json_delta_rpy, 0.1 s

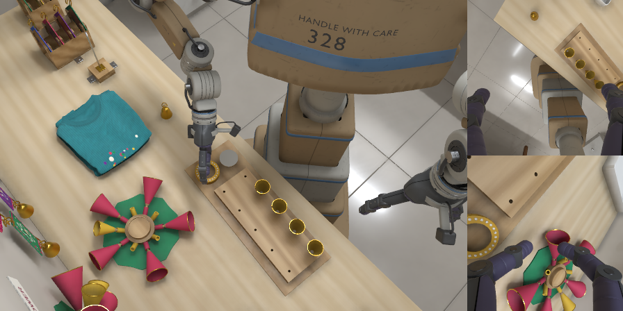R 235 -294 121, 62 6 -78, 79 -1 62, 28, tips 0 -23 146, 0 22 146. L 399 91 426, 0 0 -100, 0 -100 0, 126, tips 0 75 146, 0 -74 147. Base. Camera 658 -201 1130, -43 -2 -90, -9 100 2

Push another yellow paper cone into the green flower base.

{"right": {"position": {"x": -5.5, "y": 20.7, "z": -4.0}, "rotation": {"roll": 6.2, "pitch": -1.1, "yaw": -6.2}, "grip": 0.23}}
